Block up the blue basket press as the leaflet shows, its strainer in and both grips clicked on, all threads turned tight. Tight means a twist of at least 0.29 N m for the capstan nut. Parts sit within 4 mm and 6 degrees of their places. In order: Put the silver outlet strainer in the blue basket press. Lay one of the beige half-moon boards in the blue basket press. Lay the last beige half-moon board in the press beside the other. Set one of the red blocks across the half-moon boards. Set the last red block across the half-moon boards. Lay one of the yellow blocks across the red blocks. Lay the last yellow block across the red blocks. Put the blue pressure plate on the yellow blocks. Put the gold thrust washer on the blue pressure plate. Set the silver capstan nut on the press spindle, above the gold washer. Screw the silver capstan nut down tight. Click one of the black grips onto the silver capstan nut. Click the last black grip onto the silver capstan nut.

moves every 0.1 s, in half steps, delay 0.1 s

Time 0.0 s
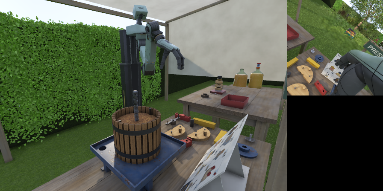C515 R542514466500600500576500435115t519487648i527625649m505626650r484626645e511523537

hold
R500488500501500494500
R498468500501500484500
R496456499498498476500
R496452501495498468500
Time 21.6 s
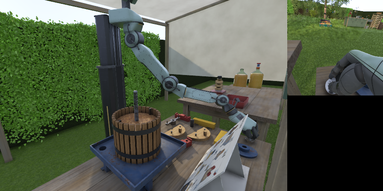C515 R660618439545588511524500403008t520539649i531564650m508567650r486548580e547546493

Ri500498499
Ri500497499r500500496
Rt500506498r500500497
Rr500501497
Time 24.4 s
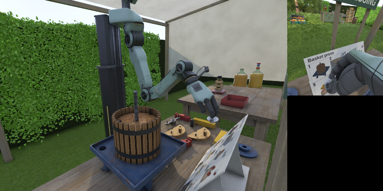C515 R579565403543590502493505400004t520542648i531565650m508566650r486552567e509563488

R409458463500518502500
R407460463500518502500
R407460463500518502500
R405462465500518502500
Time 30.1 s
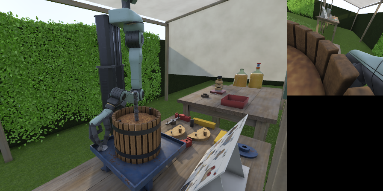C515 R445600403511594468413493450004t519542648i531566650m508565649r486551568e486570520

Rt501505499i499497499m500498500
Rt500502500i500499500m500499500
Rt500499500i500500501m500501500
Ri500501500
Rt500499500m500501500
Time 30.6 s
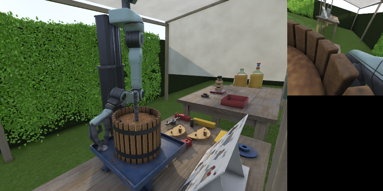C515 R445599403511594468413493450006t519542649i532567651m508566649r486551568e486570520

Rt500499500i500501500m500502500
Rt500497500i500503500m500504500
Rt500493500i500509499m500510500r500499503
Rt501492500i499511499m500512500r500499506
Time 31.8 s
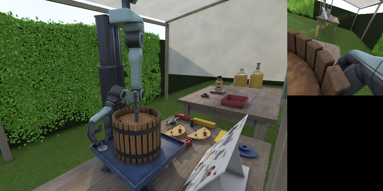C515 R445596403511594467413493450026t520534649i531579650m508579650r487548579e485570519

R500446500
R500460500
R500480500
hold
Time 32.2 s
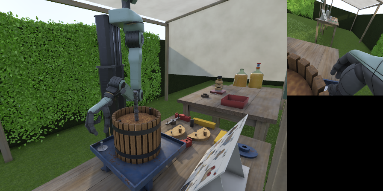C515 R446583403511594467413493451026t520534649i531579650m508579650r487548579e484570515

R500500500
hold
R500496500t500498500i500502500m500502500
R500474498500494500500t500494500i500505500m500505500
R499446496500486500500t500491500i500508500m500509500
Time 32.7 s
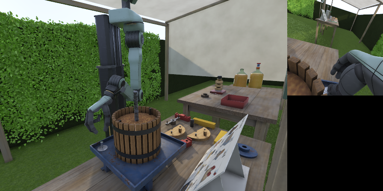C515 R446581403511594468414493450028t519533649i531580650m508580650r487548579e484570514

R495422495500480502500t500492500i500507500m500508500
R492404491500474502500
R495398485501470504500
R498396478499468504500
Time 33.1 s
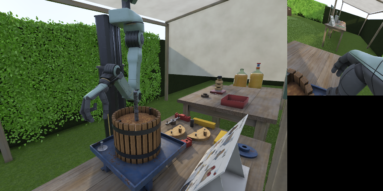C515 R445566401515594469422492438045t519525649i531588650m508588650r487548579e480569504

R504398473497466505500
R510400472497466507500
R523406470497464507500
R535414470495464507500
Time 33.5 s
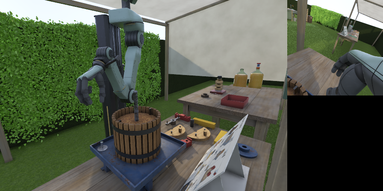C515 R446543396518594472440487421046t519524649i531588650m508589650r487548579e471563485

R550426471493464505500
R562438473493466505500
R573454478493466507500
R581466484493464507500
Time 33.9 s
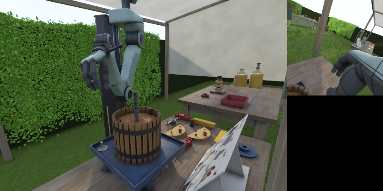C515 R459525389520594473468480407046t519524649i531588650m508589650r487548579e466556471

R584476490493464507500
R584486494495466505500
R585494498495466505500
R584500502493464507500
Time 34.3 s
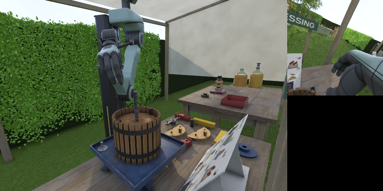C515 R477521387521594474495475403046t519524649i531588650m508589650r487548579e470554465

R582506505493464507500
R582510507495464505500
R581514511495464507500
R577518513495466507500
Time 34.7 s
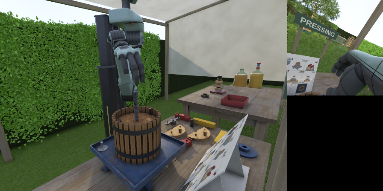C515 R493522388522594476519471406046t519524649i531588650m508589650r487548579e476554465

R575520514495466507500
R576520516497464507500
R574522516497464507500
R572526518497464507500
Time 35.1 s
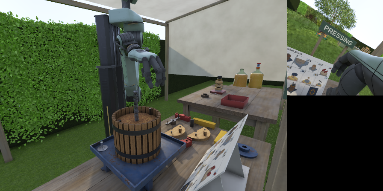C515 R513526392522595479549471418046t519524649i531588650m508589650r487548579e482556467

R572528520497464509500
R570528521497466509500
R569530523499466508500
R567530523499464508500
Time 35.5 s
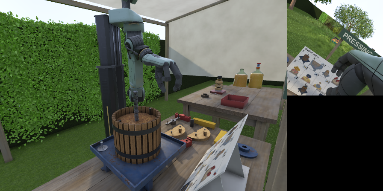C515 R527532396521596483569473432046t519524649i531588650m508589650r487548579e488557469

R567532525499464506500
R565534526499466508500
R563536528499466508500
R563536528501464508500
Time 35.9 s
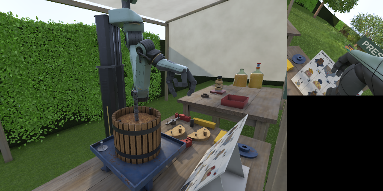C515 R543540402518598488588479457046t519524649i531588650m508589650r487548579e494558471

R562538528501464508500
R562538530501466508500
R562540532501466508500
R560542532501464508500
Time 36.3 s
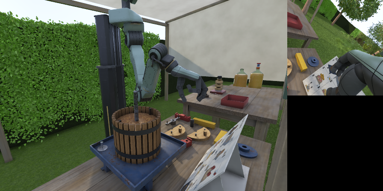C515 R557549409513599493597486482046t519524649i531588650m508589650r487548579e500557472

R559544535501464508500
R559546537501466506500
R559548539501466506500
R559550539501464506500
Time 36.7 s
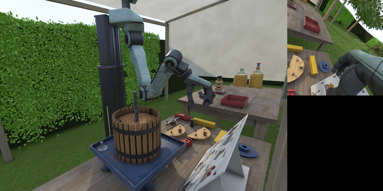C515 R570559418509600497599492509046t519524649i531588650m508589650r487548579e506557473

R560552541501464506500
R558556545501466506500
R557560549501466506500
R557564551501464506500
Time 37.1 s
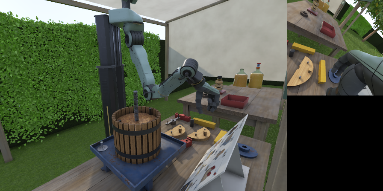C515 R583572427503600499593497536046t519524649i531588650m508589650r487548579e513556475

R556566554501464504500
R552570556500466502500
R548570557500470500500
R541568554500474500500
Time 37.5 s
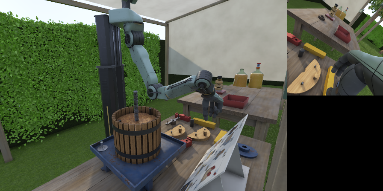C515 R595587439500600500580500559046t519524649i531588650m508589650r487548579e519556478

R527558542500480500500
R515544530500486498500
R507524515500492498500
hold
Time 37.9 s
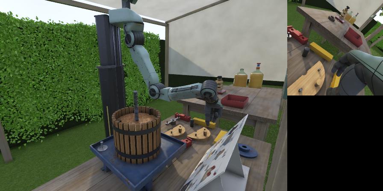C515 R600599448500600500571500570046t519524649i531588650m508589650r487548579e522556482

hold
hold
R500500500
R499512504
R495532509
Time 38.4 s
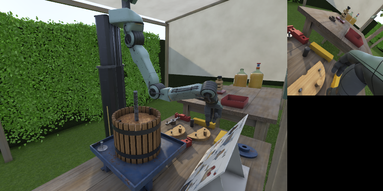C515 R600599448500600500571500570046t519524649i531588650m508589650r487548579e522556482

R490548512
R490554514
R490556514
R490558512
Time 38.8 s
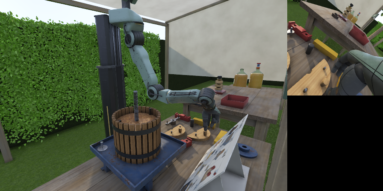C515 R599610451500600500571500570046t519524649i531588650m508589650r487548579e520558485

R491548508t500505500i500497500m500496500
R493536505t500506500i500495500m500495500
R497522505t500506500m500495500
R498508502t500501500i499500500m500499500
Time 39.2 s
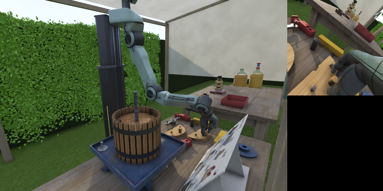C515 R597620452500600500571500570037t519528649i531585650m508585650r487548579e518560487

Rt501508499i499497500m500496499r500500499
R500500500t499500500i500499500m500499500r500500501
Rt500503500i500496500m500495500
Rt500502500i500496500m500496500r500500501
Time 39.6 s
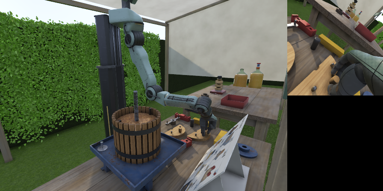C515 R597620453500600500571500570031t520533648i531582650m508582650r487548579e518560488

Ri500496500m500495500
Rt500503500i500496500m500495500
Rt500503500i500496500m500496500
Ri500495500m500495500
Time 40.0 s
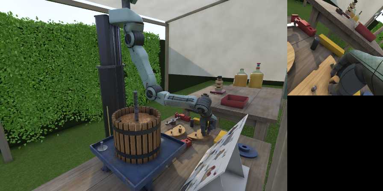C515 R597620453500600500571500570022t520535648i531577650m508576650r487548580e518560488

Rt500498500i500495500m500495500
Ri500495500m500495500
Ri500495500m500499500
Ri500495500m500501500
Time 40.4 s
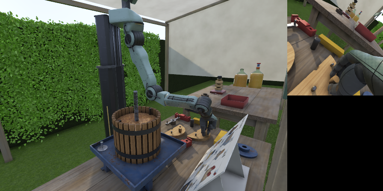C515 R597620453500600500571500570018t520534648i531571650m508571650r487548580e518560488

Ri500495500
Rt500505499i500498499m500498499
Rt501513497i499495497m500493497r500500497
Rt501516496i499494497m500492497r500500496
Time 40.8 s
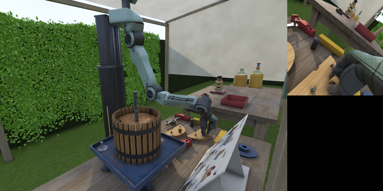C515 R597620453500600500571500570016t520534648i531568650m508571649r487548580e518560488

Rt502516496i498493497
Rt502518495i498491497m499492497r500500496
Rt502521494i498490497m499490496
Rr500500497
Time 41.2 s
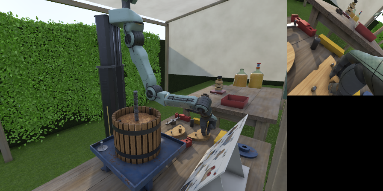C515 R597620453500600500571500570013t519537648i531568649m508569649r487548576e518560488

Rt502522493i498489496m499489495r500501497
R500496500r500501497
R500488500e500490500
R500478500t503521493r500501497e500476500
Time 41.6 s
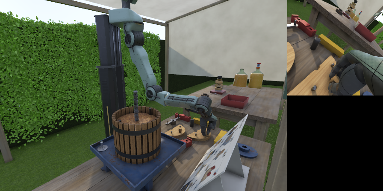C515 R597620453500600500571500570011t519537648i531567649m508569649r487549571e518560488

R500466500t503523493i497489496m500488495e500464500
R500456500t503525491i497488495m500487494r500501498e500460500
R500446500t503529489i497486494m500485493r500502498e500460500
R500448500t504530488i496485493m499484492e500460500
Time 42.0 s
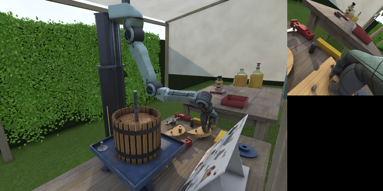C515 R597612453500600500571500570011t520538648i531567650m508569649r487551568e518553488

R500456500i496485494e500460500
R500460500e502460500
R500462500e502460500
R500460500e500460500
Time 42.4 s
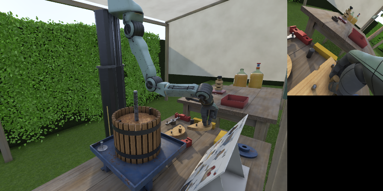C515 R597602453500600500571500570011t520539648i531567650m508569649r487552567e518544488

R500458500e500460500
R500460500e500460500
R500460500e500460500
R500460500e500460500
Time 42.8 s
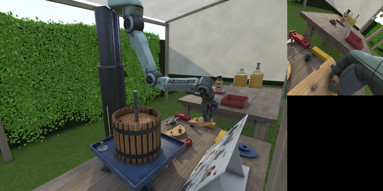C515 R597594453500600500571500570011t520539648i531567650m508569649r487552567e518536488

R500460500e500460500
R500460500e500460500
R500460500e500460500
R500460500e500460500
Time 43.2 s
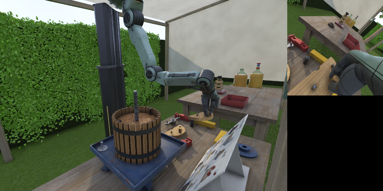C515 R597584452500600500571500570011t520539648i531567650m508569649r487552567e518527488

R500460500e500460500
R500462500e500460500
R498470500e500460500
R500480500e500470500
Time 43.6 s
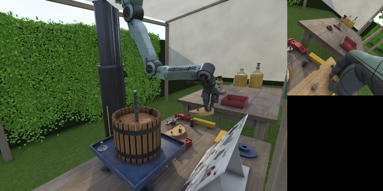C515 R597576452500600500571500570011t520539648i531567650m508569649r487552567e518518488

hold
hold
Rt503529489
hold
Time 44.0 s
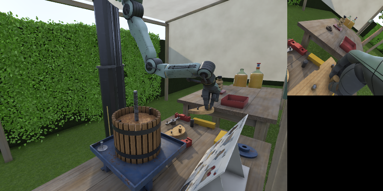C515 R597575452500600500571500570011t520539648i531567650m508569649r487552567e518514487

R498496500
R493492497
R480474487500508500500
R463456474500518500500
R443444463500528500500
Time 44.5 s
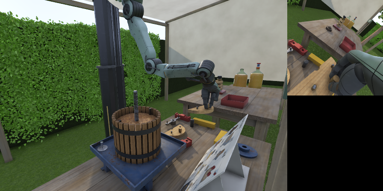C515 R596574452500600500572500570011t520539648i531567650m508569649r487552567e516515488

R432440459500532500500
R428440459500534500500
R429444461500536502500
R431448463500536502500
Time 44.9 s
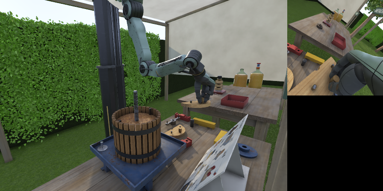C515 R581560442501600499587500550011t520539648i531567650m508569649r487552567e506518491

R432452467500536500500
R434454468500536500500
R434456470500536502500
R435458472500536502500
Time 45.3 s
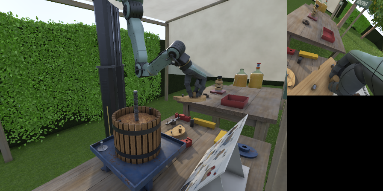C515 R568550436501600499596499527011t520539648i531567650m508569649r487552567e499521494

R437462474500536500500m499483491
R439464474500536500500
R439464476500536502500
R438464478500536502500
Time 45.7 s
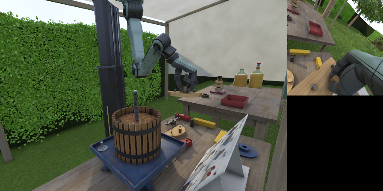C515 R553541429501600499600499500011t520539648i531567650m507569649r487552567e494522497

R438466480500536500500
R440468480500534500500
R440468480500534502500
R440470482500536502500
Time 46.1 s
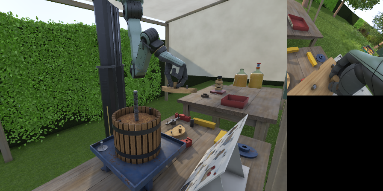C515 R538533424501600498595498469010t520539648i531567650m507569649r487552567e490523500

R440472482500536500500
R439472484500536500500
R439472484500536502500
R439472486500536502500
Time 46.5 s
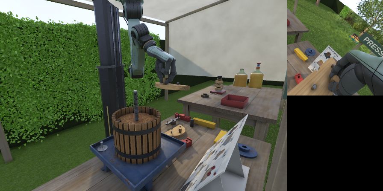C515 R526527420501600498585498447010t520539648i531567650m507569649r487552567e488523501

R439474486500536500500
R439476488500536500500
R437476488500536502500
R437476488500536502500
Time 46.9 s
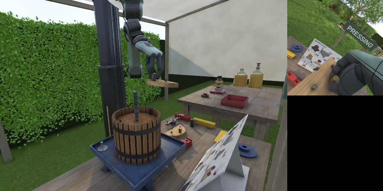C515 R511521417501600498564498423010t520539648i531567650m507569649r487552567e486523501

R438478490500536500500
R436480491500536500500
R434478491500534502500
R434480493500534502500
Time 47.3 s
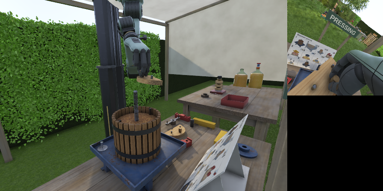C515 R498517415501600498543498410010t520539648i531567650m507569649r487552567e484523499

R432482493500536502500
R430484495502536500500t502528489
R429486498502536500500
R427490500500536502500
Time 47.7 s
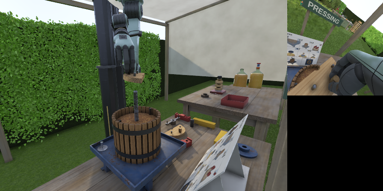C515 R481513413501600499514499401010t520538648i531567650m507569649r487552567e481522496

R426494504500536502500
R425506511500536502500
R436522517502536502500
R473548521502536500500
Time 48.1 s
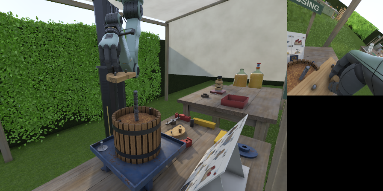C515 R464512414500600499486499401010t519538648i531567650m507569649r487552567e479522497

R512568522500536500500
R541578517500536502500
R557580511500534502500
R552582506500530502500
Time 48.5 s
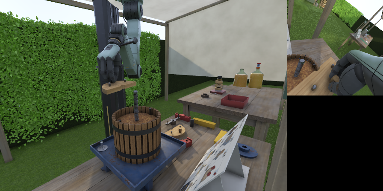C515 R464525418501600500459500409010t519538648i531567650m507569649r487552567e484524511

R539578502500526500500
R522564500500516500500
R510544500500506500500
R504520499
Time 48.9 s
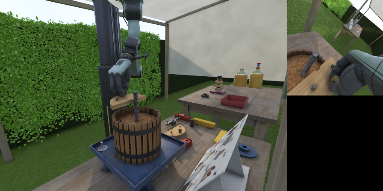C515 R473542419499600501442500418010t519538648i531567650m507569649r487552567e485525522

R500504500498500498500
hold
hold
R511498492505496505500
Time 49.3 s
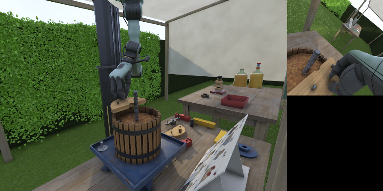C515 R473545418500600500441500419010t519538648i531567650m507569649r487552567e485525524

R519498483508494511500
R525500478508492513500
R525502478508492511500
R516508487507494507500
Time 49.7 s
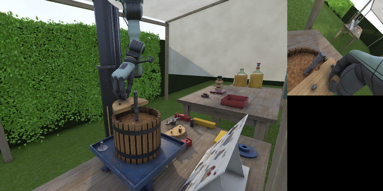C515 R476545416493600504445500417010t519538648i531567650m507569649r487552567e486525518

R506514497
R500520502
R498520500
R500514500
